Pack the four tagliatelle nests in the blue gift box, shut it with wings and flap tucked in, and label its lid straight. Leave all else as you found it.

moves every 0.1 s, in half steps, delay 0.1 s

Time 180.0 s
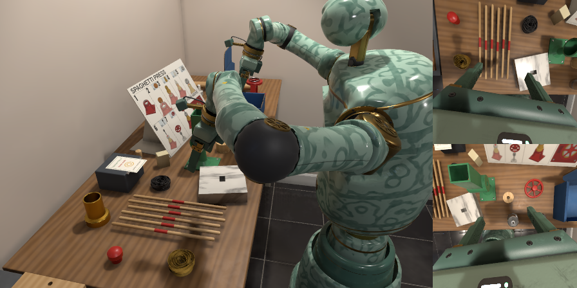C530 R514595516466594502507500600092e566562573 L484609426469594513540501591092e514555345

B486541501
B485545501
B485545501
B486543502
B488538502
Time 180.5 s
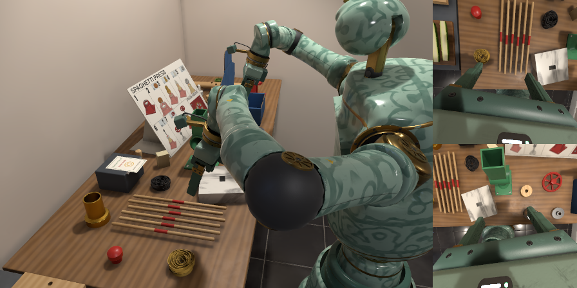C530 R515595490466594502507500600092e567562550 L485609401469594513540500592092e516555322

B490531501
B493522500
B496511500
hold
hold
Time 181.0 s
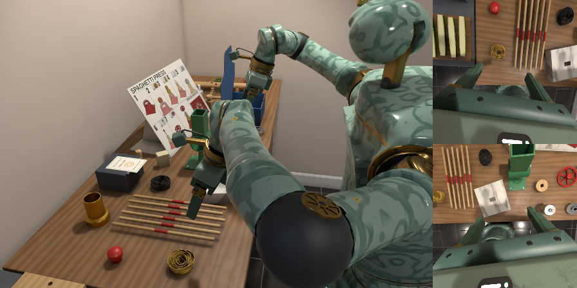C530 R516595474466594503506500600092e567562534 L486609384469594514540500592092e517555306

hold
hold
hold
hold
R466514481 L490530498499496498500
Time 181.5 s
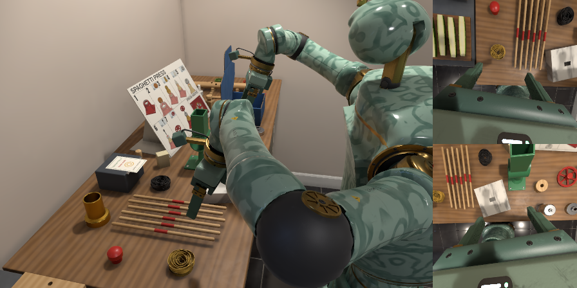C530 R516595475466594502506500600092e567562535 L486609385469594513540500592092e517555306

R430528459 L477562493499492496500
R413534450 L467578491499490496500
R414534451 L468576490499490496500
R418534453 L475572492499490498500
R418536456 L477566493499492498500
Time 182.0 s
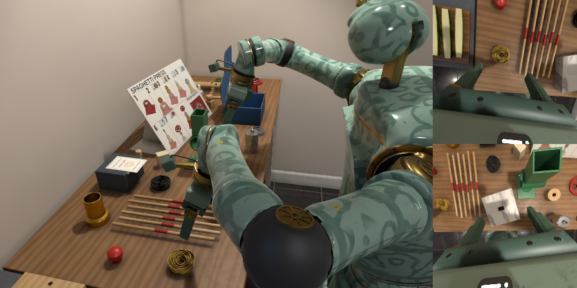C530 R501600467466594502506500600092e553566525 L481622384471595511534500594092e514562308

R414542461500502503500e446544443 L483542495
R415550471500506503500
R419556483501516504500
R420560493501528507500 L503498500
R423564503501532507500
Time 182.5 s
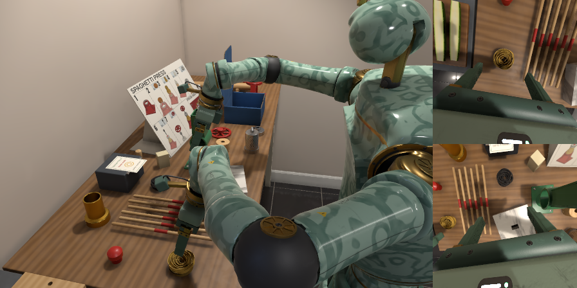C530 R477614457466594505512500599092e539576509 L477633383472596509530500595092e512566309

R426566511501532507500
R432564514501530507500
R442558514502528506500
R459538510502520506500
R478518505501510504500
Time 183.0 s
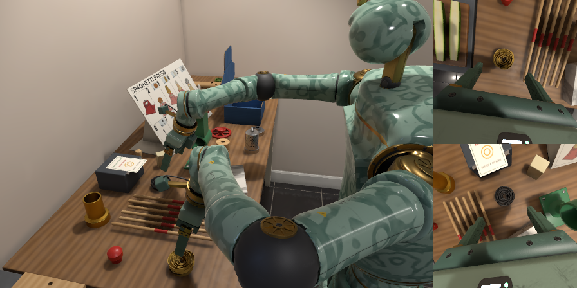C530 R459629459465593514538500593092e533585495 L477633383472595509530500595092e512566309

R494506502
hold
hold
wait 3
L503496500
hold
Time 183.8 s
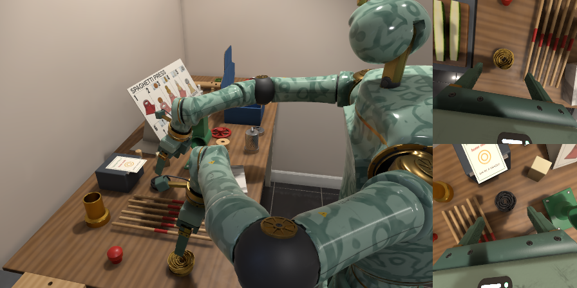C530 R455633460464592517544500590092e532586493 L477633383472596509530500595092e512566309

hold
hold
R491522505500500500497 L492526499500498500497
R480548511 L484554500500498500496
R474560513 L483564501500500500497
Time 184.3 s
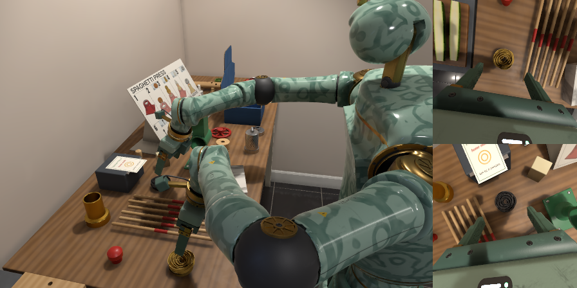C530 R454635460464592517544500590091e532587492 L477634383472595509530500596089e511567309

R476556515500500500497 L483560501500500500500
R480548511 L486552501500500500497
R485542510500500503497 L487546503
R485542507 L487542503500500500497
R486538509501500502497 L490538503
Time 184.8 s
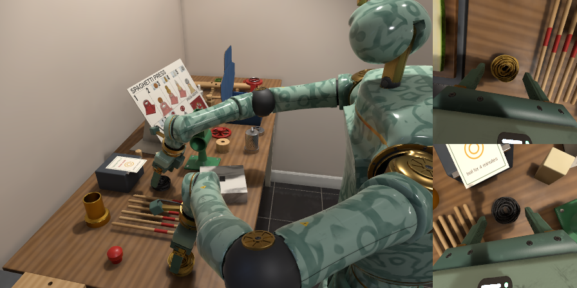C530 R448648463465592517544500590083e531594487 L472649383472596508529500596083e508576313

R491522505 L496524501
L500508500501500502500
hold
R503498500500500500497 L500496500500500500497
R502500499500500500496 L500498500500500500496
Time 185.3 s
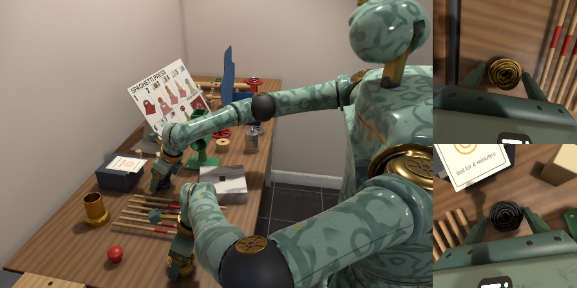C530 R446655465464592518544500590080e531597483 L470656384472596509530500596080e508579314

R502500499500500500497 L500498500500500500497
hold
R501498502500500500497 L502498499500500500497
hold
R500498500500500500497 L501500502500500500497
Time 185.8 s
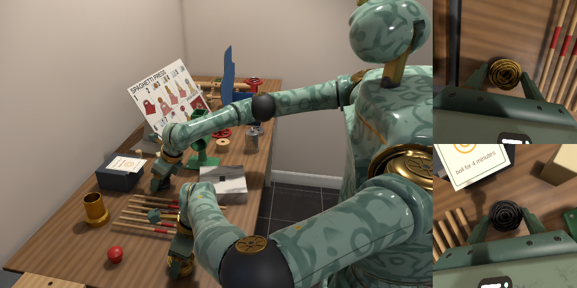C530 R446655465464592518544500590071e531597483 L470656384472596509530500596071e508579314

hold
R502498499500500500497 L502498499500500500497
L502498499
R500490500 L500490500500500500497
R500454500 L501452502
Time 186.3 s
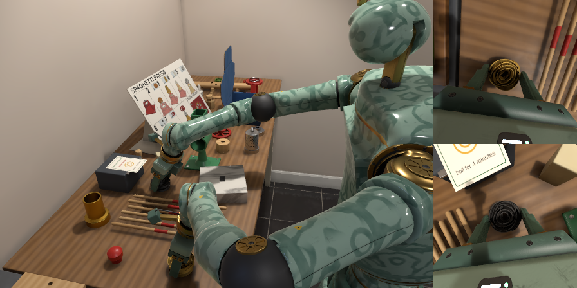C530 R446655465464592518544500590066e531597483 L470656384472596509530500596066e508579314

R503414500500500500497 L503408500e508448491
R507392499500500500496 L507388502
R512394498500500500508 L513386507
R529402494e505450535 L527394514
R551412492500498500508e512452552 L544402526500498500500
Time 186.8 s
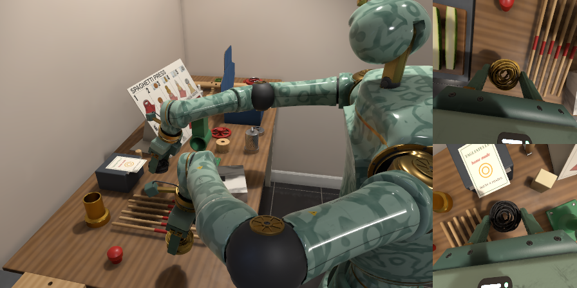C530 R447634464464592518544500590064e530588487 L471634384472596509530500596064e510567312

R572428488499494498500 L565414535500496500500
R587446483499492498500 L578424542500496500500
R596460481499492498500 L583436546500496500500
R601468482499492498500 L588444547
R603472481500492497500 L592446549502496499500
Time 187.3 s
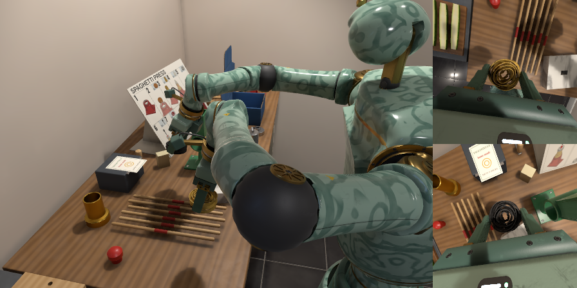C530 R463618461462591516539500592064e536578503 L486614392471595508527500596064e512551317

R604472479500492497500 L586450546
R603472478499492498500 L556468527499498498500
R603474481499492498500
R602474479500492497500
R602474479500492497500
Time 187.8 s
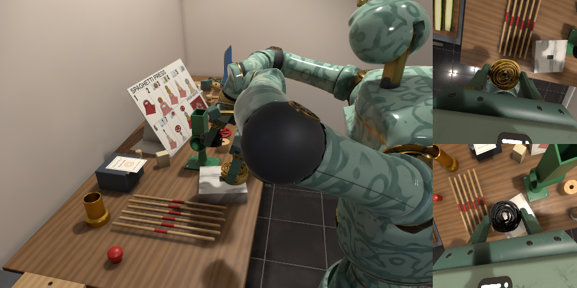C530 R493609456460591512531501595064e543568514 L504603402471596507524500597064e514539326

R597474480499494496500e520456509 L503498500
R587476483499494496500e518462506
R558484489
R531494493499498498500
hold
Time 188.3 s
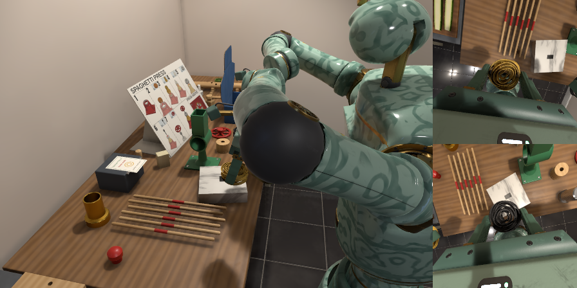C530 R516603452461591510525500597064e549556517 L504603402472596507524500597064e514539326

R504500499
R502498499
hold
hold
hold
B500498500
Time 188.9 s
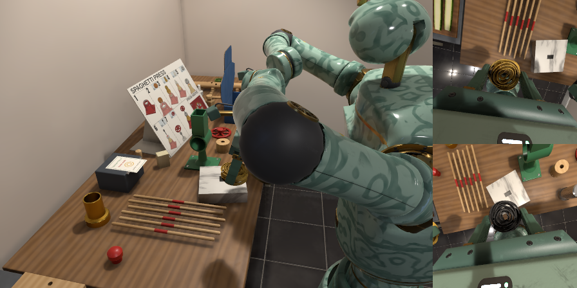C530 R517603451461592510525501597064e549556517 L504603402472596507524500597064e514539326

B501494500
B502487500
B504480500
B505473501
B506467501
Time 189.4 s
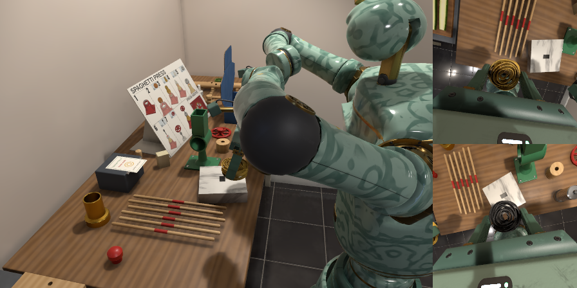C530 R518602458461592510525500597064e549556522 L505603408472596507524500597064e515539332

B507461501
B508455500
B509449500
B510444500
B510441501
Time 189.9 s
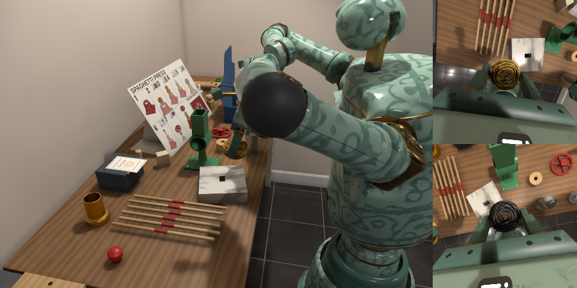C530 R519603479461592510525500597064e551556544 L506603429472596507524500597064e516539354

B511437501
B512434501
B512431501
B512429501
B513428501
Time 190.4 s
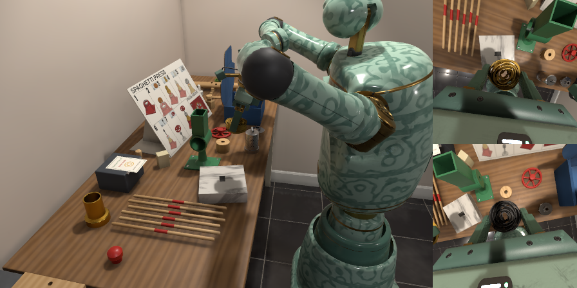C530 R522603517461592509525500597064e553556579 L509603467472596507524500597064e519539388

B513428501
L500500500 B513428500
B512429500
B512431501
B512433501
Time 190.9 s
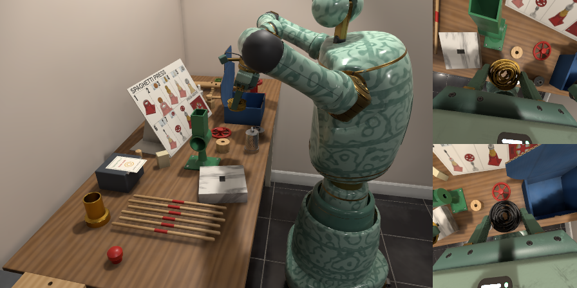C530 R524603556461592509524501597064e555556618 L512603507472596507524500597064e522539427

B512435501
B511439501
B510443501
B509448500
B508453500
